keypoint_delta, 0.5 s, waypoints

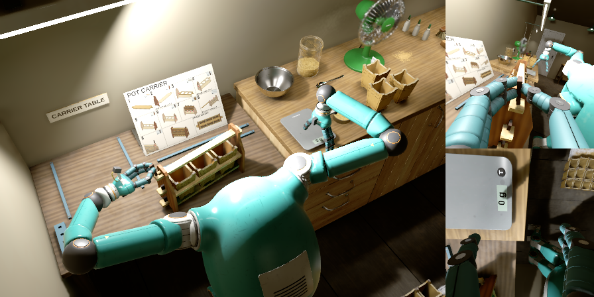R 366 1286 1179, 1 100 -1, 55 -2 -83, 126, tips 0 -76 146, 12 74 147, -12 74 147. L -286 1184 941, 76 5 65, 64 -22 -73, 1, tips 0 9 145, 12 -10 146, -12 -10 146. Base. Camera 1443, -2 75 66, 100 2 0

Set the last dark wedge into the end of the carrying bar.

R500500500t500500500i500500500m500499500 L511505512497501502503501495t500474485i500524487m500525487 B500500500
